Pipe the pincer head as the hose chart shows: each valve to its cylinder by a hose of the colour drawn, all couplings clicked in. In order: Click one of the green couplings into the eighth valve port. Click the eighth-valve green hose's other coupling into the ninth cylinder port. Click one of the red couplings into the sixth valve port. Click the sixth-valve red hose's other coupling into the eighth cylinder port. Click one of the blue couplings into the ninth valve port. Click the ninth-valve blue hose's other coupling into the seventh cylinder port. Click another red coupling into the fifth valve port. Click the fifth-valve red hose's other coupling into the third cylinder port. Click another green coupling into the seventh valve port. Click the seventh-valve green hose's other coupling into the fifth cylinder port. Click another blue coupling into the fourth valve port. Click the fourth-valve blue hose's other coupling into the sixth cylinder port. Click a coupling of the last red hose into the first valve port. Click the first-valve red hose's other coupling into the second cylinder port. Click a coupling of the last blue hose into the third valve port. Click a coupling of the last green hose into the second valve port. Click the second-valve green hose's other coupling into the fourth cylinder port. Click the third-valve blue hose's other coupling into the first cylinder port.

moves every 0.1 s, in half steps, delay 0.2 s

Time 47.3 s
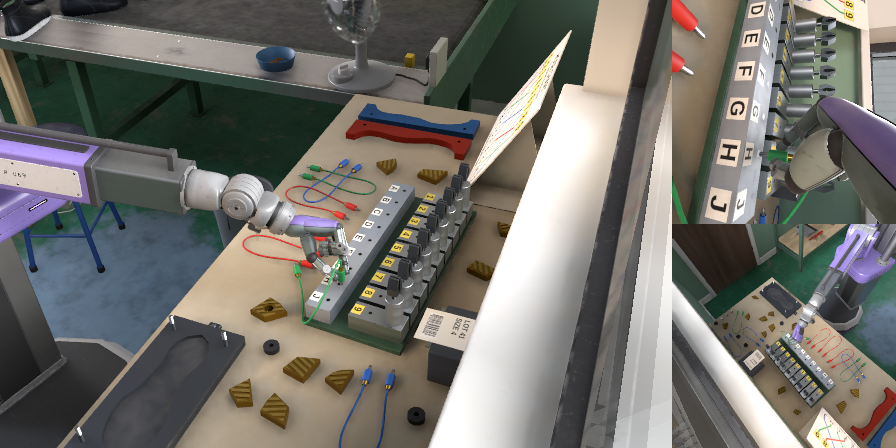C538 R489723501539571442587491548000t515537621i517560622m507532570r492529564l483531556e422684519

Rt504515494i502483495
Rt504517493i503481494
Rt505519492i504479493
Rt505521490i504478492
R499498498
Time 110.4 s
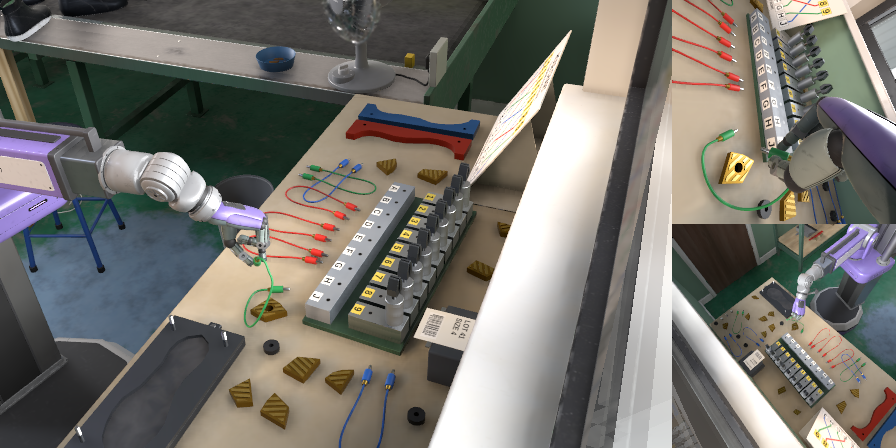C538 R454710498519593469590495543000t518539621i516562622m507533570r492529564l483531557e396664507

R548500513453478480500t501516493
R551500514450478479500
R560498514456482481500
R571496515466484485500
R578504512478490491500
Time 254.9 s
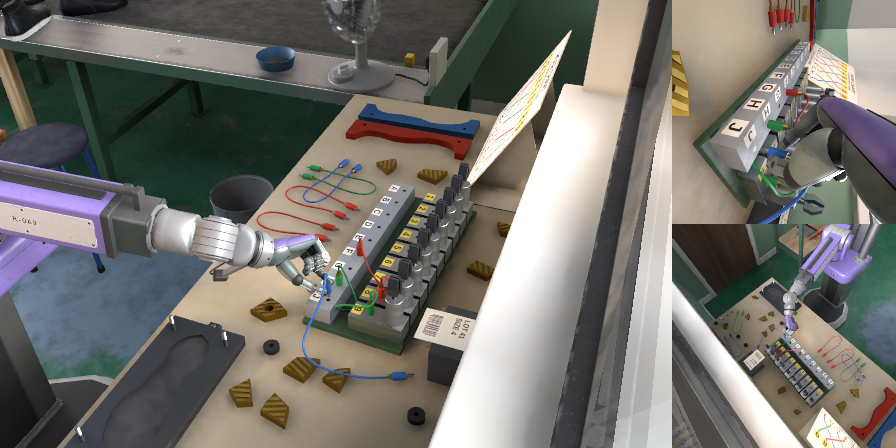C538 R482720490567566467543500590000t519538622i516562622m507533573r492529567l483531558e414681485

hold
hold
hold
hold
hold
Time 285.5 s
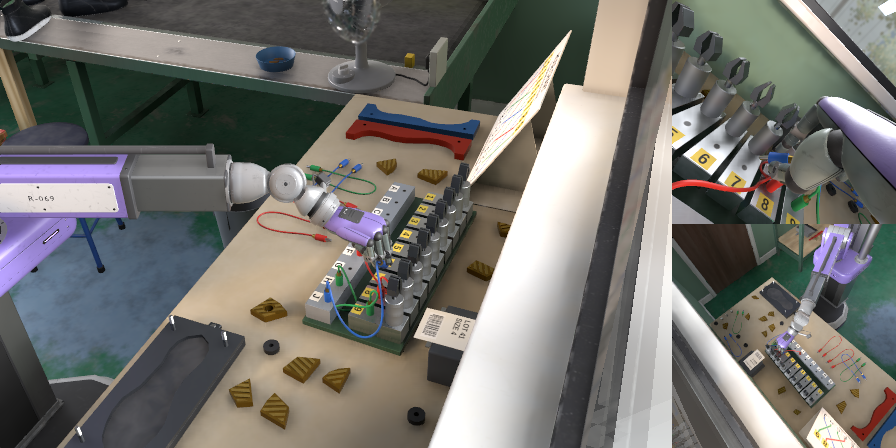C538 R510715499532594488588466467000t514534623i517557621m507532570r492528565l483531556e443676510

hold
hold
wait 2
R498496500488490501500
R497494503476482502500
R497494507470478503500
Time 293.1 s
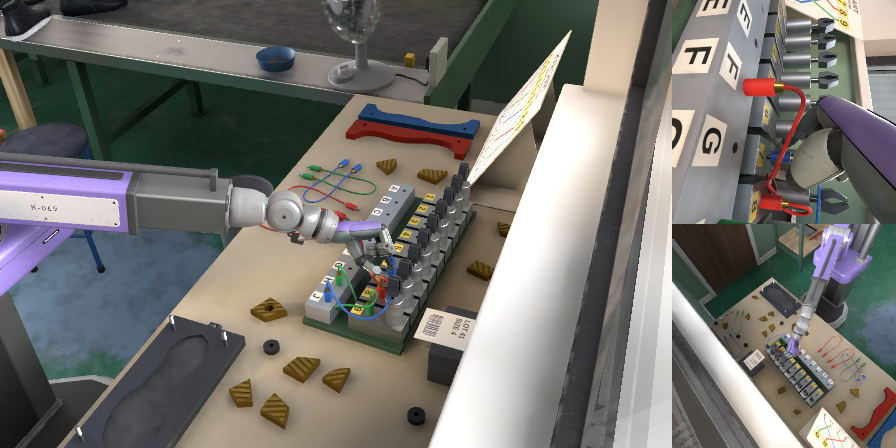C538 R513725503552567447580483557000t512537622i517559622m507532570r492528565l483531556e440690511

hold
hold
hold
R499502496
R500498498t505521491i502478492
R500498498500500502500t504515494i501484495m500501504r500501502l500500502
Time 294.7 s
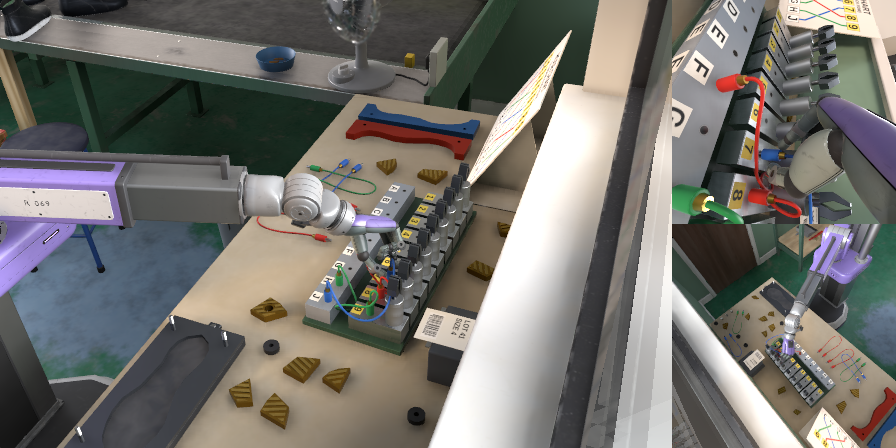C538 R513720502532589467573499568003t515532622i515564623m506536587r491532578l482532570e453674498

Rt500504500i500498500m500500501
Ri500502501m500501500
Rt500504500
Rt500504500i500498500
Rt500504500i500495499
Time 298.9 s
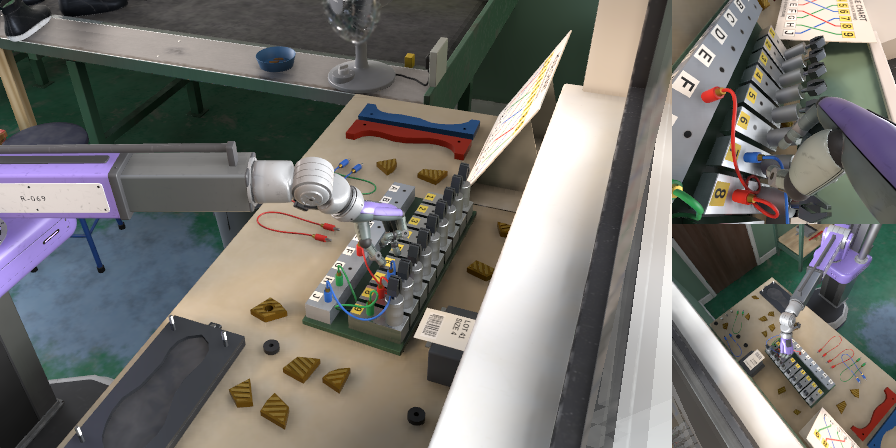C538 R513710503529591470572500569010t515527622i515567623m506536586r491532578l482532569e455662498

R490372519
R489372523502504500500
R488378527511520493500
R487386532522534487500
R486408536527542482500
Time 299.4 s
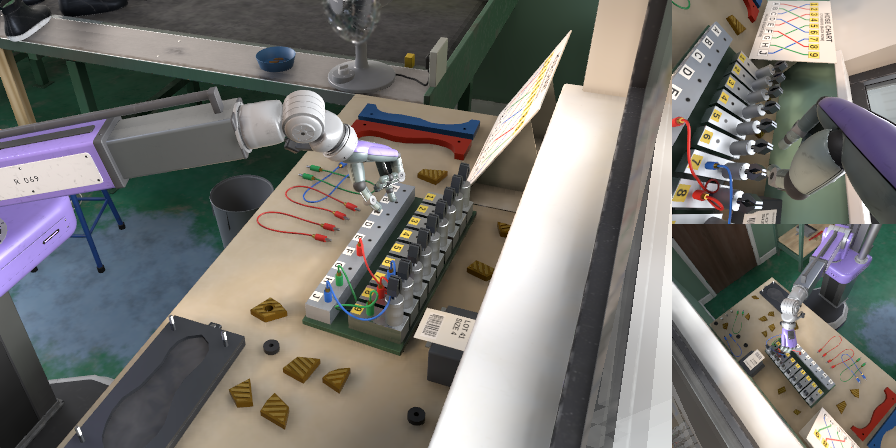C538 R510680508529591470573499568008t515528622i515567623m506536586r491532579l482532570e452636503

R486430536528546481500
R484452537528548481500
R481466535528546481500
R480480536526546480500
R478490536527546482500
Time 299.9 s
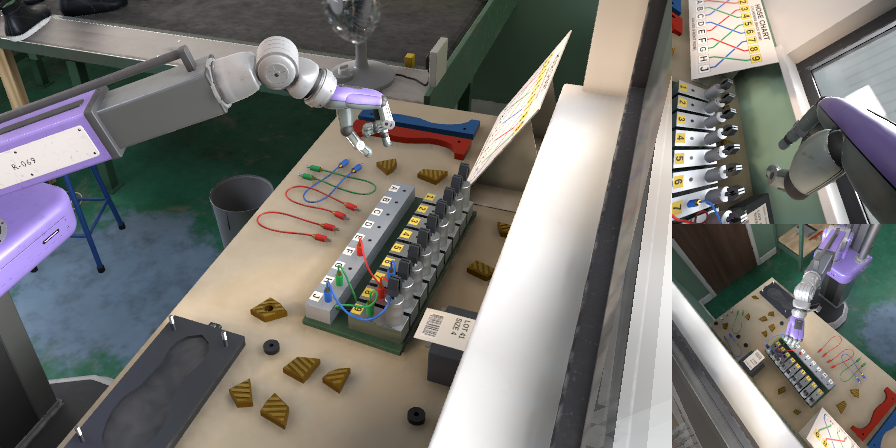C538 R507661517533592480591475533008t515528622i515567623m506536586r491532579l482532570e441628515

R476498536528548481500
R473502535528548481500
R471504535528546481500
R467506536528546481500
R465508535528546481500
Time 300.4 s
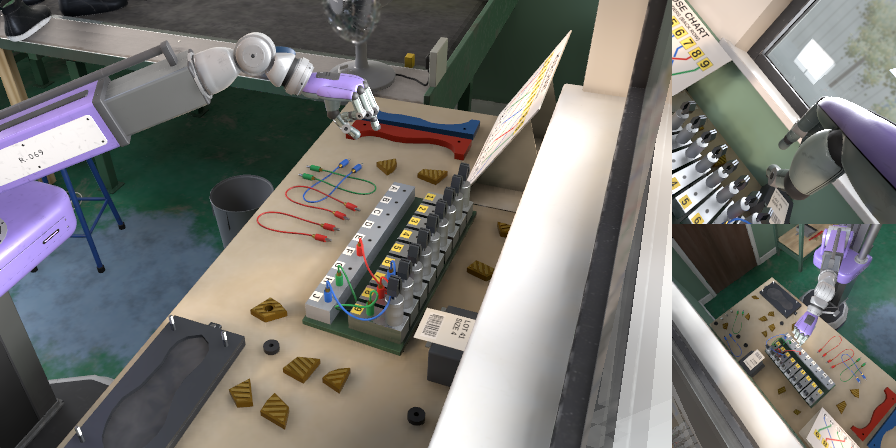C538 R501659528542590488588456482008t515528622i515567623m506536586r491532579l482532570e431633530

R461510534527548482500
R458512532527548483500
R456512533529548483500
R454516533529548483500
R452520534529548483500
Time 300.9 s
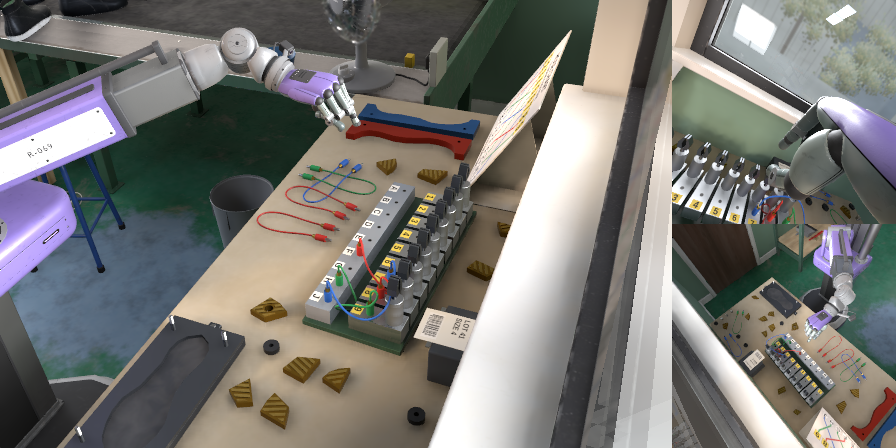C538 R493662536551586490568453443008t515528622i515567623m506536586r491532579l482532570e423639547

R450528532529548483500
R450532530529548483500
R451542528527546483500
R451550530527548483500
R451564528529548485500
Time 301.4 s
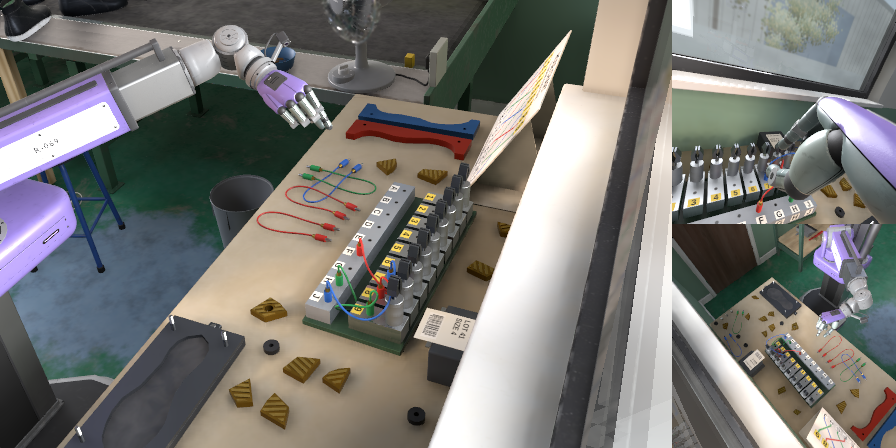C538 R482668544560579488530464412008t515528622i515567623m506536586r491532579l482532570e418646563

R453578527529546485500
R456596523529546485500
R462610521527544485500
R469624517526542488500
R476626512522534491500
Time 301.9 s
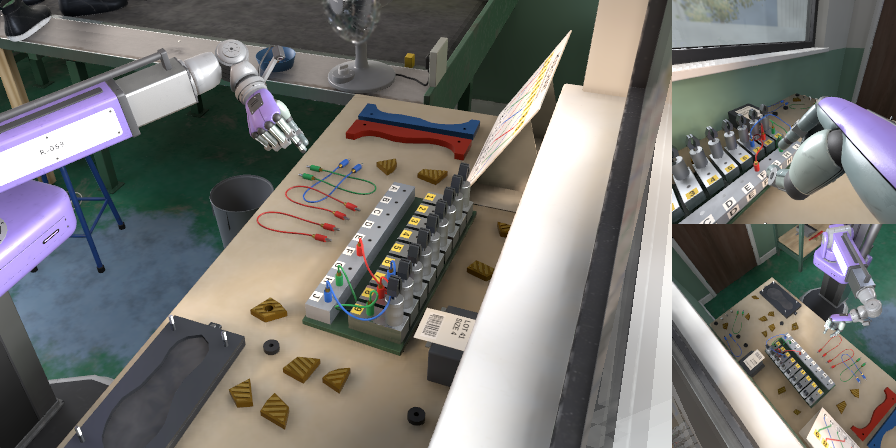C538 R471686551567572481489485402008t515528622i515567623m506536586r491532579l482532570e416661574

R485618506515524494500
R490610502510514498500
R496596501
R498582500
R500564498
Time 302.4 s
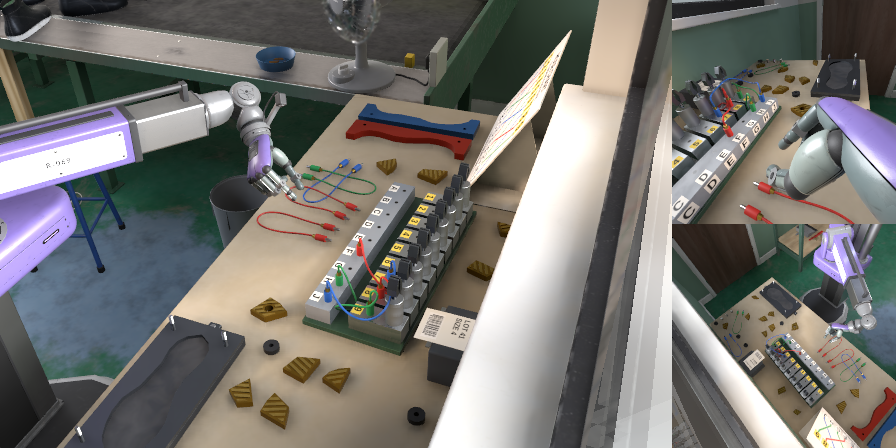C538 R466716553568570476466500406008t515528622i515567623m506536586r491532579l482532570e419683578

R500548498
R500526498
R498510499
hold
hold
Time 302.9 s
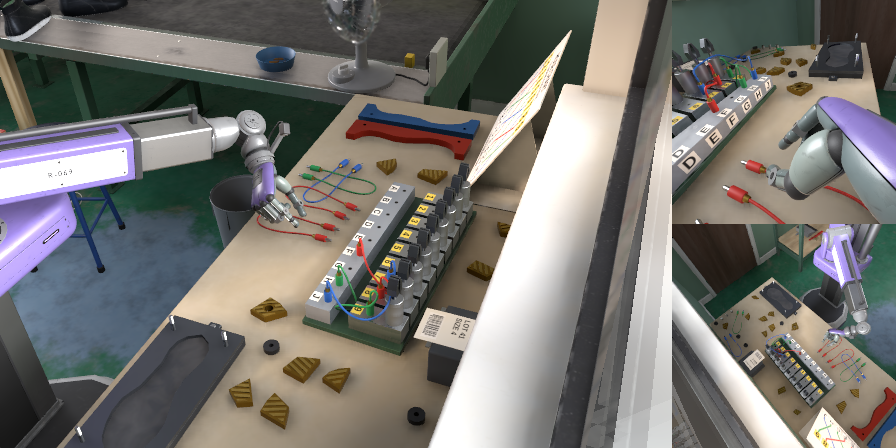C538 R467729553567570476466500406008t515528622i515567623m506536586r491532579l482532570e419692578

hold
R529514493493510504500
R555528487487518507500
R558534484489516505500
R540532485t500502500i500498500
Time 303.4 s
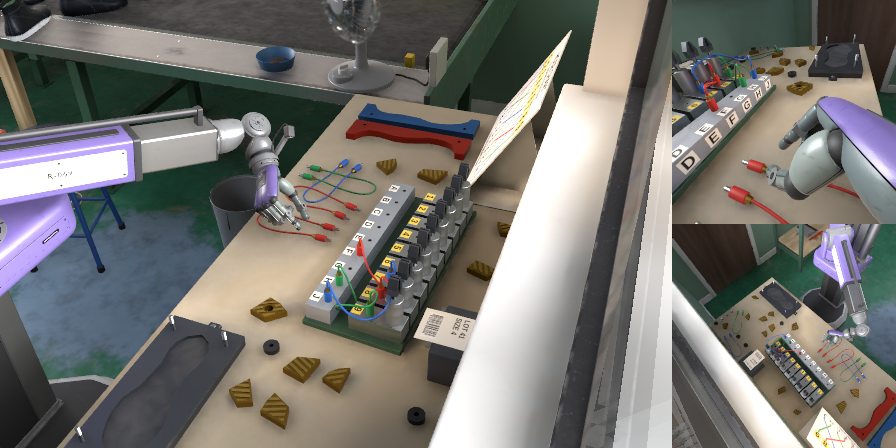C538 R472732552564571469461495408008t515528622i515567623m506536586r491532579l482532570e427696580

R522526487i500497500r500500499
R510522491t501507498i501492499m500499498r500499497l501500499
R503520495t500502500i500499500m500500501r500500499l500500501
R500520498t501505499i501495499m500500499r500500499l501500500
R500514498t498498501i500503500m500501501r500500501l500500501
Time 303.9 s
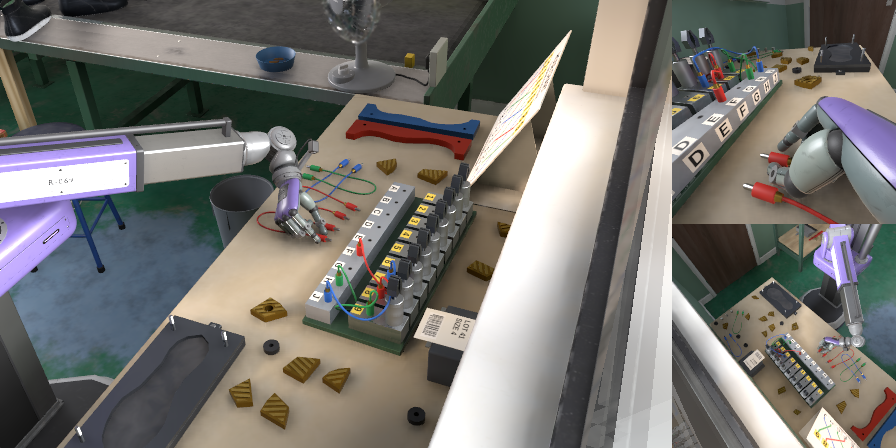C538 R478739549562570466458493409000t518534621i516562622m507536586r492531578l482532570e435702580

Ri500501500
R501510498t495501500i500496499r500500499
Rt496507498i501489498m500498496r500499496l501500497
Rt497512496i502484496l502499496
R501506498m500498496r500499496
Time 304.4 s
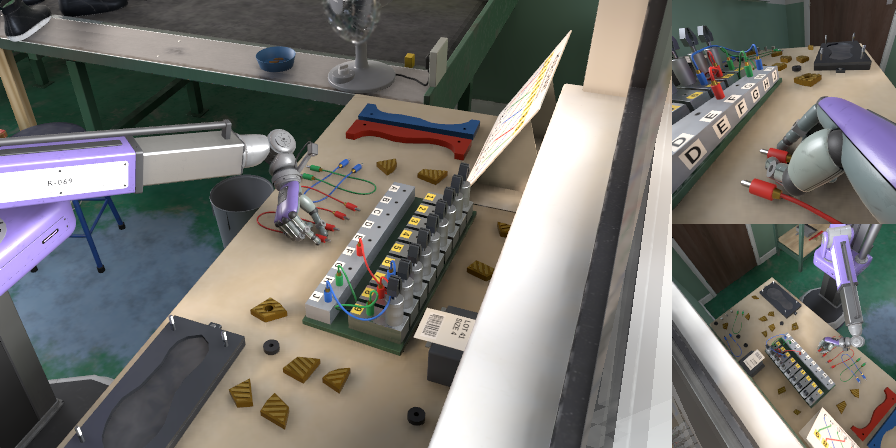C538 R477740549563570466458493410000t520536621i517561622m507536584r492531576l482532568e434703580

R504490499t497513496i502484495m500498496r500499496l501499496
R507472496500498502500i502484495m500498496r500499496l501499496
R509462494494490508500t498514495m500499496r500499496
R504464493487484513500t499510497i502489497m500499496r500499496l501500496
R503476495490486511500t499506498i501493498m500499496r500499496l501500497
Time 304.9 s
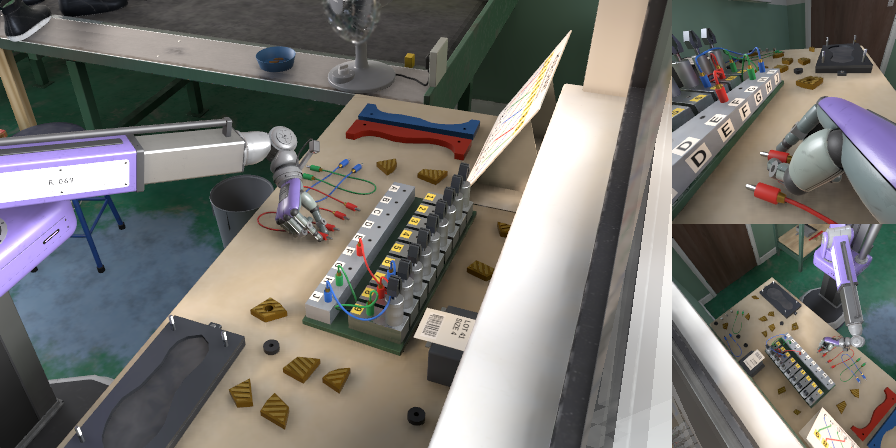C538 R479736549562571466461491409000t517535621i516559622m507533579r492530572l483530563e435700579

Rm500499496r500499496
Rm500500497r500500496l500501499
hold
hold
R503486497488486511500
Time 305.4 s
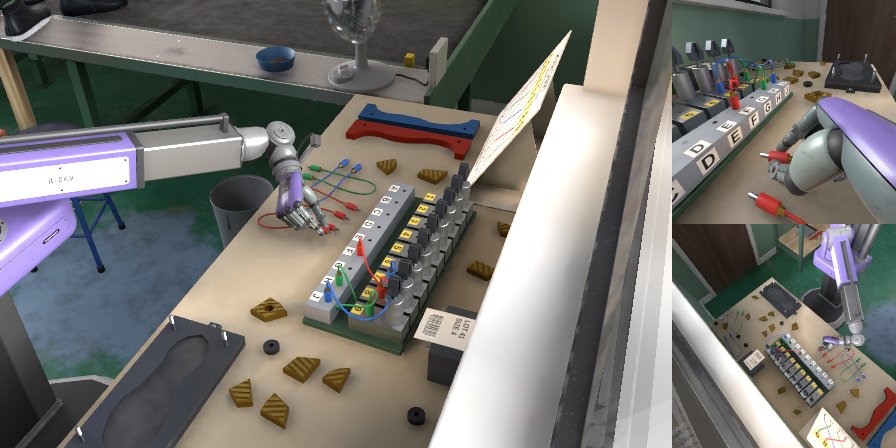C538 R479733548560573467467485407000t516534622i516559622m507532574r492529567l483531559e434698579

R511472493478472521500
R514466489471462527500
R516466488470460530500t501508497r500500498
R518470488470458530500t501510497i502491498m500500498r500500497l501500500
R518472488470458530500t501511496i502489497
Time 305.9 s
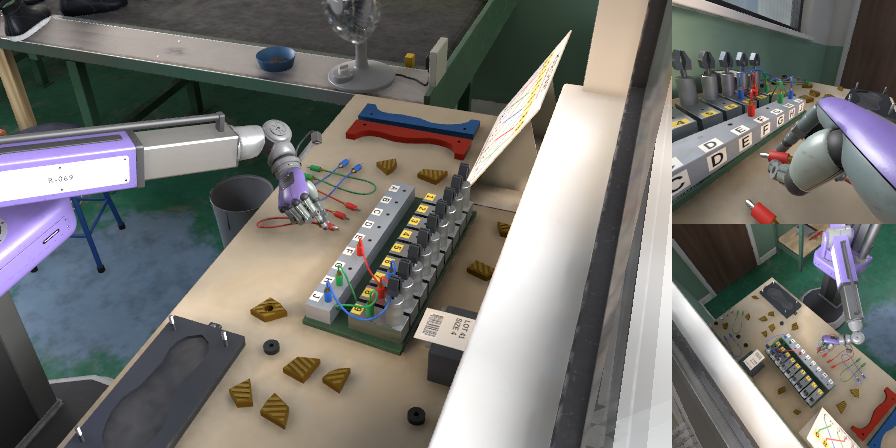C538 R482727547554578467497462407000t516534622i516559622m507532574r492529567l483531559e432696576

R518474488470458530500t501513496i502487496m500500497r500500497l500500499
R520474487470458530500t502514495i502486495
R520476487469458528500t502516494i502485495
R520478487469458528500
R520480487470458530500r499500498l501500500
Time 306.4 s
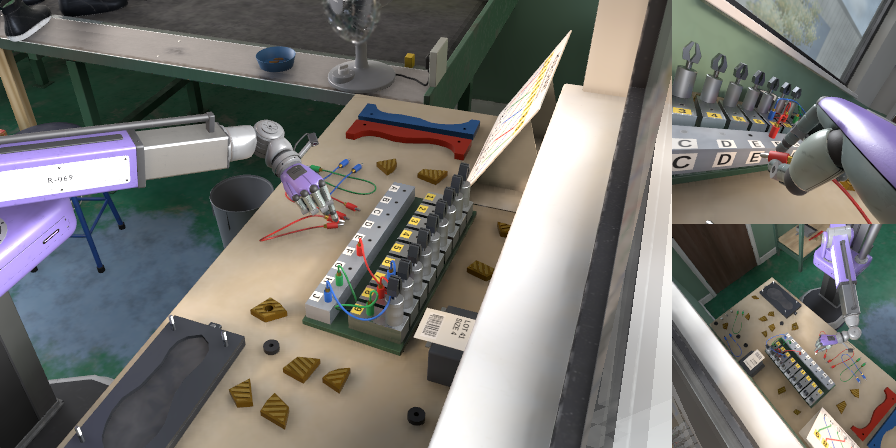C538 R487722544546581464537446424000t516534622i517558621m507533571r492529565l483531557e428692569

R520480487470460530500
R520482489470458530500
R520484489470458530500
R520488487472458529500
R520488487472458529500
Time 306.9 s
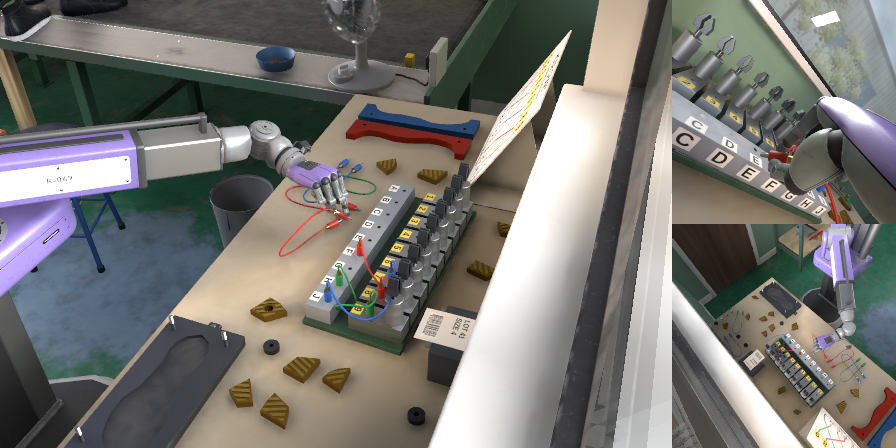C538 R492717541537582456576446464000t516535622i516558621m507532570r492529564l483531557e428687560

R520490487472458529500
R520492489470458530500
R520494487470458530500
R520496489472458529500
R518500488473462527500
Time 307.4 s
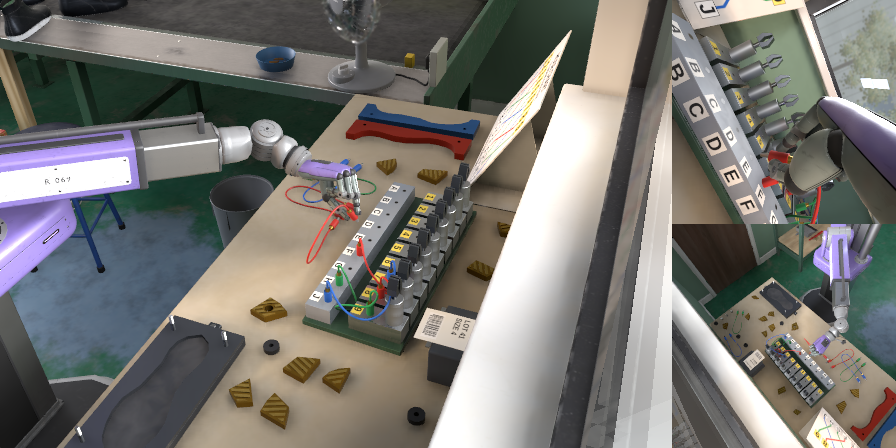C538 R497715538533579448593463503000t516535622i516558621m507532570r492529564l483531557e430682551

R518502490473464527500
R516504490475466524500
R512506491478468521500
R510508491482474519500
R510508491485478516500
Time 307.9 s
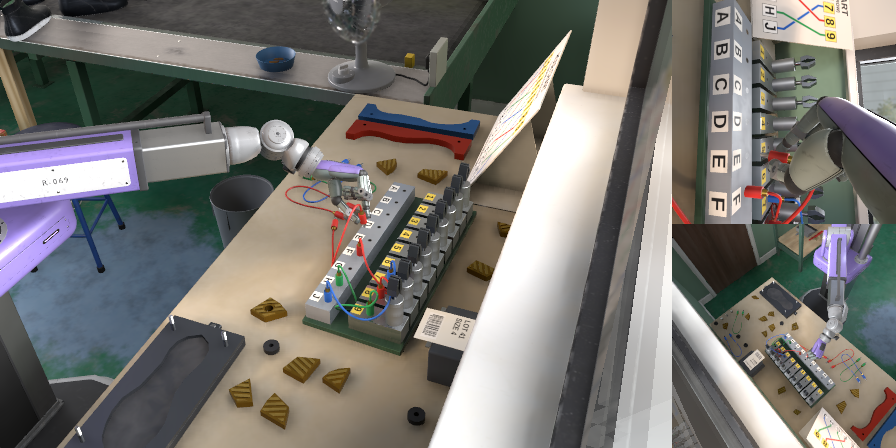C538 R502717536534573441592488538000t516535622i516558621m507532570r492529564l483531557e436679545

R511516493490486511500t501513495i502487496m500500499
R511522493495492505500t501508497i501492498
R507516494t501507498i501494498m500500501l501500501
Rm500500502r500501500l501500502
Rm500500503l501500503
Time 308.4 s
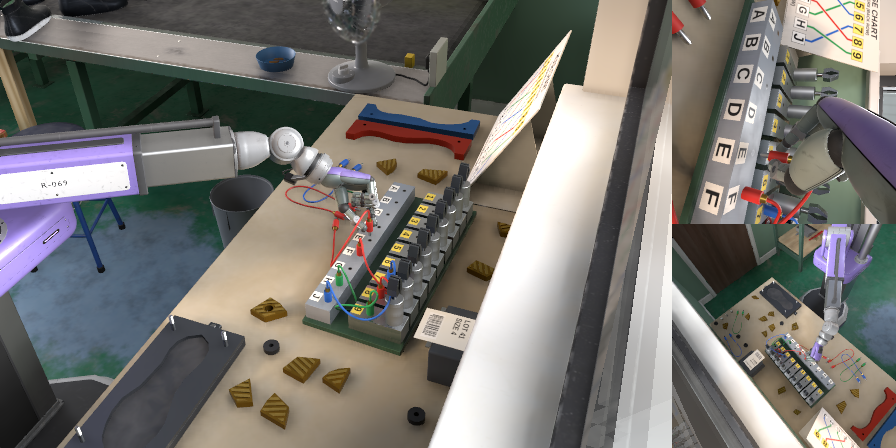C538 R505721534534571439587499548000t516534622i516559622m507532570r492529564l483531557e440680542

hold
hold
R498504500495500497500
R496508501492500494500
R496510501492500494500
R498508500497500497500
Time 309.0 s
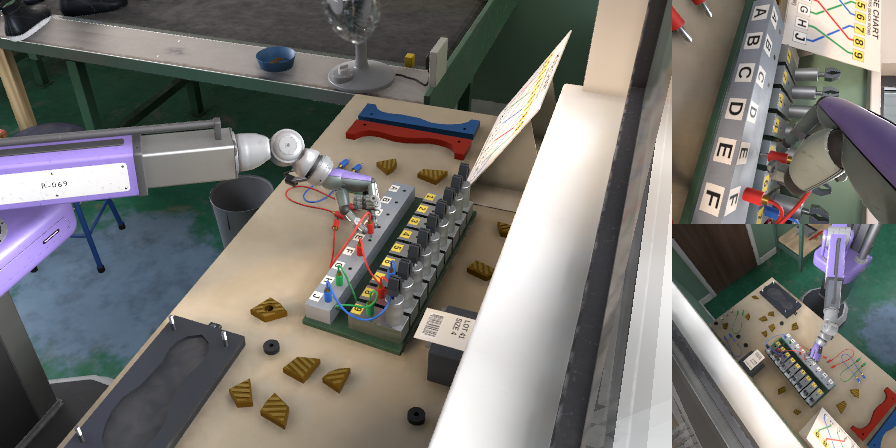C538 R505721534535570438587499548000t516534622i516558622m507532573r492530566l483531558e439682543

R500506500
R500502498
R498502499
Rt501509497i501493498
R500502498t501510497i501491498m500500499l501500501
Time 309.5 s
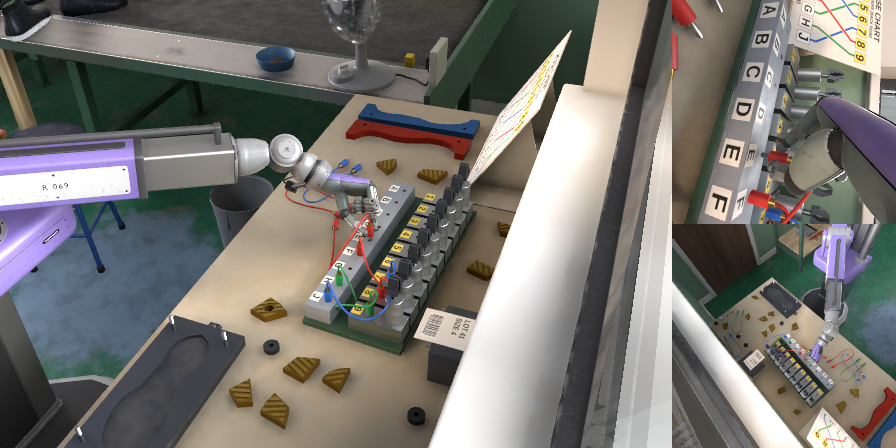C538 R505723534537568436587498548000t516534622i516558622m507532573r492530566l483531558e439684544

Rt502512496i502490497r500500498l501500500
Rt503513495i502488496m500500498
Rt503514495i502486496l500500499
Rt503516494i502485495r499500498
R500498498t503515494m500500499
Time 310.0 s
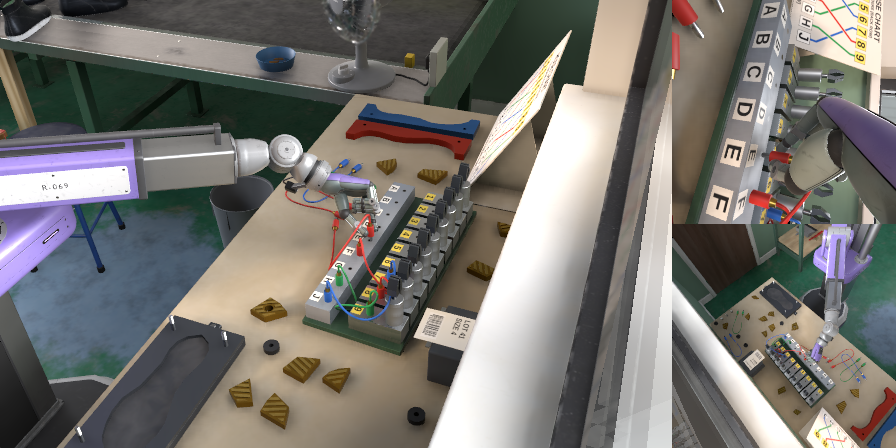C538 R505723534537568436587498548000t515535622i516559621m507533571r492529565l483531558e439684544

R498494499l501500500
R498490499
R496492499t502513495i502488496r500500498
R496496501t501508497i501492498m500500499
R496500501t501507498i501494499m500500501r500500499l501500501
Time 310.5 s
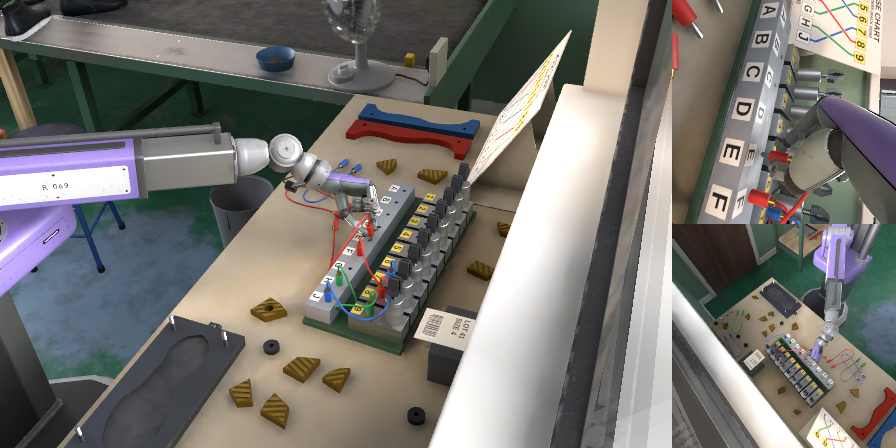C538 R505722534537568436587498549000t516535622i516558621m507533570r492529564l483531557e439683544

Rm500500502l501500502
R498502499i501493498r499500500l501500503
R498502499m500500502
R498502499
hold
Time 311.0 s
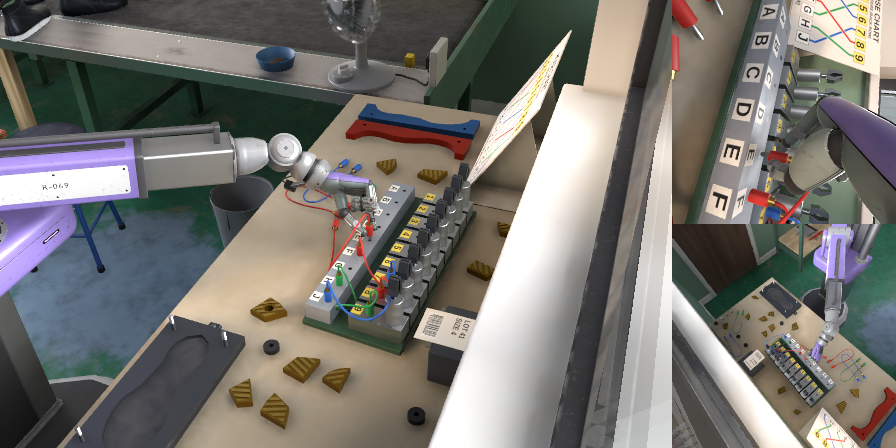C538 R504723535537568436587498548000t516534622i516559622m507533572r492529565l483531558e438684544

hold
hold
R500500498
R500502498
R498504499
R498504499r500500499
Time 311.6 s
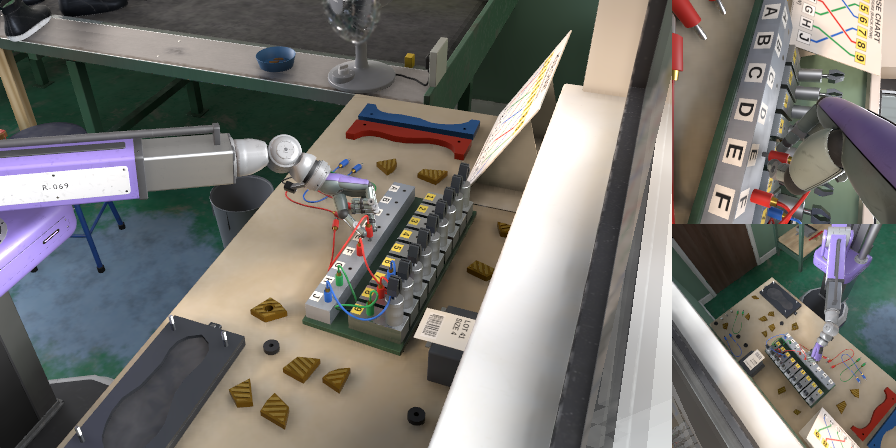C538 R504724535537568436587498548000t516534622i516559622m507533573r492529565l483531558e438685544

Rt501508497i501493498
R500502498t502510497i502491498m500500499r500500498l501500501
Rt502511496i502489497m500500498l501500500
Rt503512495i502487496
Rt503514495i502485496m500500498l501500499
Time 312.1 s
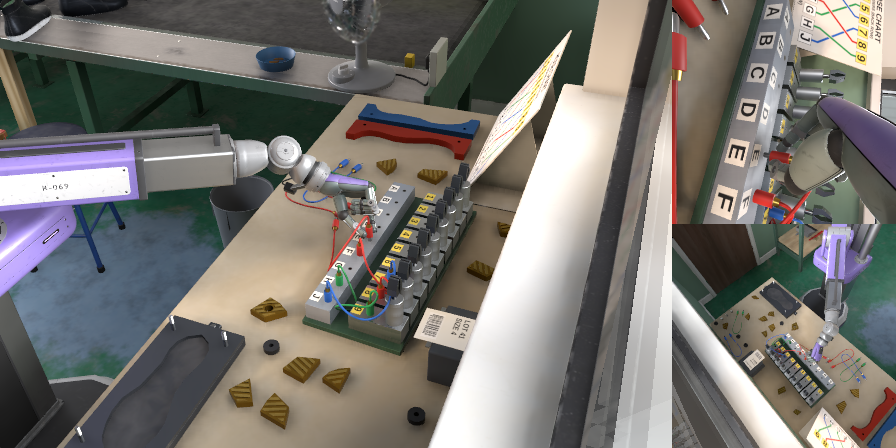C538 R504724535537568436587498549000t516535622i517559622m507533572r492529565l483531558e438685544

R499502496t503518493i503482494r500500498
R497504497t503519492i503481493
R497506495i503481493
Rt504519492
R499506494
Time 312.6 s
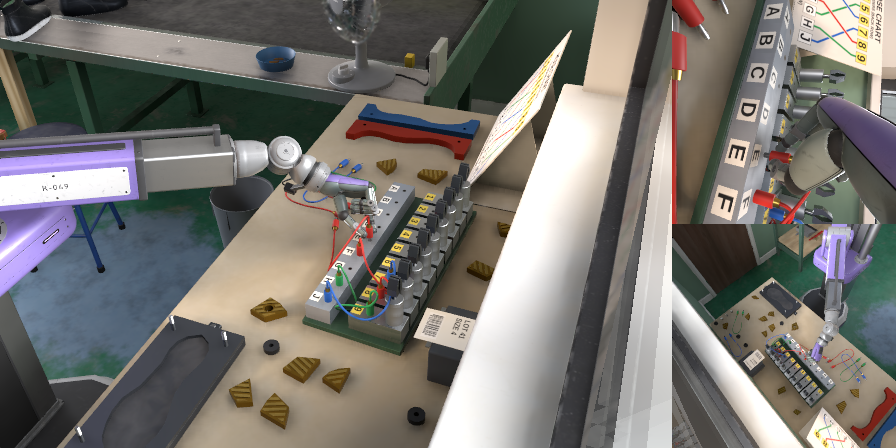C538 R504724535537568436587498549000t515535621i516558621m507533570r492529564l483531557e438685544

R497508495
R497508495
hold
hold
hold
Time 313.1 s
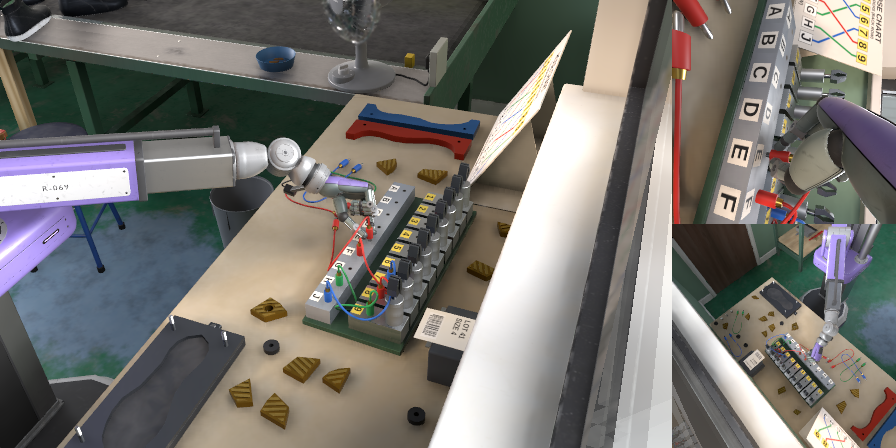C538 R504725534537567436587497549000t516536621i520559622m507533570r492529564l483531557e438686543

hold
R499502496t505517493
R500498498t504513495i499483494
Rt501505499i499495499l501500500
R499498496502500501500t499500500i501500500r500500501l501500500
R499494496507500504500i501501500r500500501l500500501
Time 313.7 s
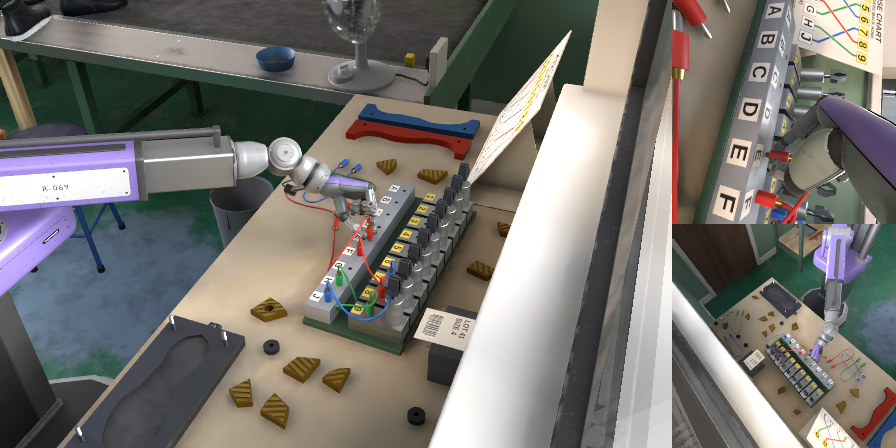C538 R504725534537568436587498549000t516535622i518559622m507533570r492529564l483531557e438686543

R499492494512500507500t500500499i501501500r499500500l500500501
R498484492522498513500t500500499i501501500r500500499l500501500
R500476490531498519500t500497499i501503500l500500499
R500474490534498523500
R502476489534498521500t499500501i496502500m499504517r499503514l500502514
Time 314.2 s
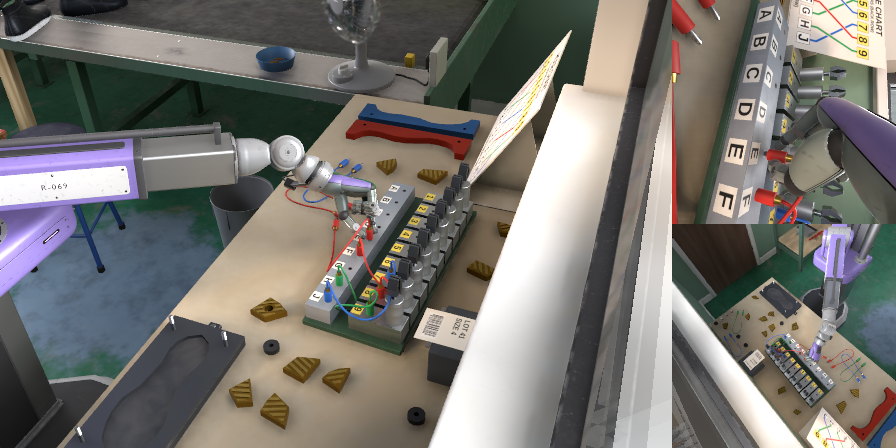C538 R504723533531579447587499549000t516534621i520562623m507533570r492529564l482531557e441679538

R501482494526498514500i495503500
R499488496516498509500t499503501
R498494499t499505500i498500500
Rt500505500i499500500
Rt500504500i500499500l500500501
